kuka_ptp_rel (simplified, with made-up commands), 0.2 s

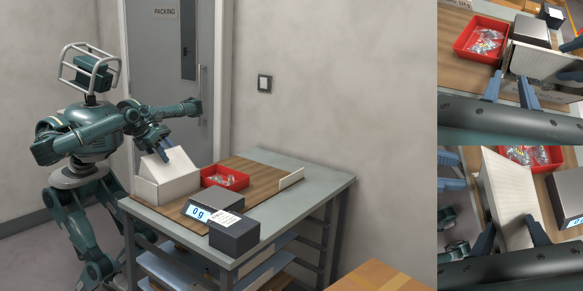R joints 101 38 -78 106 -86 77 -13, 483 -61 147, 32 38 -87, 95 -18 27, 54. L joints 101 30 -84 135 -131 98 93, 433 52 141, 82 -10 -56, -13 -99 -2, 30. Torso joints 255. Base. Camera 1394 -1063 664, -51 79 -32, 84 55 2

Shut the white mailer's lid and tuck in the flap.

R: PTP_REL {A1 -0.69, A2 1.45, A3 -0.98, A4 5.06, A5 -5.29, A6 -2.37, A7 2.48}
R: GRIP(53.2)
L: PTP_REL {A1 0.58, A2 -1.32, A3 3.51, A4 -5.12, A5 9.92, A6 0.13, A7 -3.75}
L: GRIP(30.0)
